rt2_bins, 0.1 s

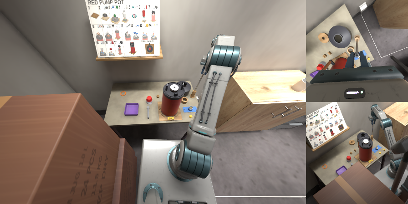R 665 -222 996, 0 1 -100, -35 -94 -1, 17. Base. Head 2 54. Camera -4 153 1512, 58 2 -81, 4 -100 0

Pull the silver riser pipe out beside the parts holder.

0 128 128 127 128 128 128 232 128 128 128 128 128
